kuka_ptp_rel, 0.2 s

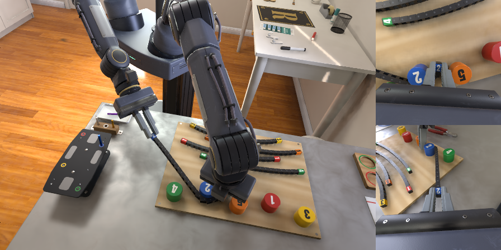R joints -41 85 23 63 31 4 102, 393 444 56, 10 83 -54, 99 -12 0, 11. L joints 43 58 -32 37 7 81 -44, 367 693 21, -24 -6 -97, -23 97 0, 11. Torso joints 498. Camera 682 815 568, -54 -45 -71, -70 71 8

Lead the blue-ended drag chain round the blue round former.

R: PTP_REL {A1 -1.85, A2 1.26, A3 -1.68, A4 -3.24, A5 0.73, A6 1.58, A7 1.13}
R: GRIP(0.0)
L: PTP_REL {A1 -0.49, A2 -1.94, A3 -0.58, A4 4.48, A5 1.60, A6 -1.26, A7 6.75}
L: GRIP(0.4)
